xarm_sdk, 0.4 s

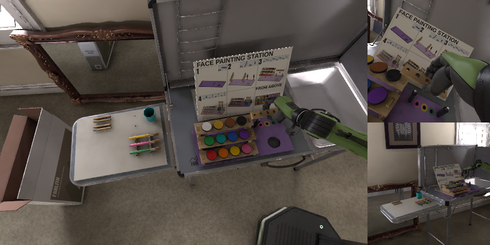R 553 -455 943, 27 -9 -96, 52 -83 23, 23, tips 15 27 124, 24 65 125, 6 65 125, -10 44 56. Base. Camera 743 13 1691, 16 -38 -91, -94 -33 -2
arm.set_servo_cartesian([552.8, -455.0, 943.3, 166.6, -10.3, 34.4])
arm.set_gripper_position(203)
arm.move_thumb(15.1, 27.2, 124.0)
arm.move_index(23.9, 65.1, 125.1)
arm.move_middle(6.3, 65.2, 125.0)
arm.move_ring(-10.0, 43.7, 55.5)
base.move(0.0, 0.0, 0.0)

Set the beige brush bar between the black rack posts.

arm.set_servo_cartesian([555.5, -453.7, 943.2, 166.7, -10.1, 34.5])
arm.set_gripper_position(74)
arm.move_thumb(16.4, 44.2, 119.2)
arm.move_index(22.6, 55.7, 122.3)
arm.move_middle(5.9, 57.2, 122.0)
base.move(-27.1, 0.6, -2.5)
